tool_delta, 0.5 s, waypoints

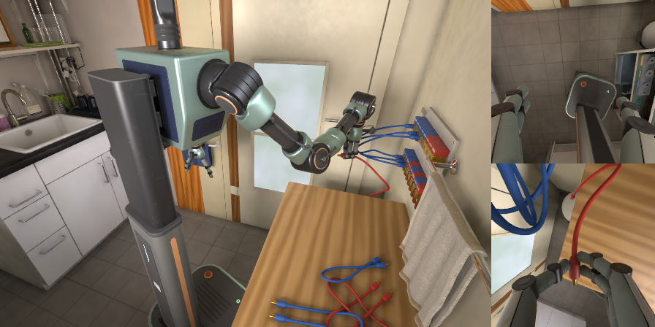R 416 500 918, 1 98 18, -1 18 -98, 9, tips 0 -12 144, 12 13 146, -12 15 146. L -255 685 1087, 0 100 0, 89 0 -46, 126, tips 0 75 145, 12 -74 147, -12 -74 147. Base. Camera 1523, -1 51 86, 100 2 0

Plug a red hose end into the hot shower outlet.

R520517426512512430491t500531480i500473486m500473486 L500500500500500499500 B500500500
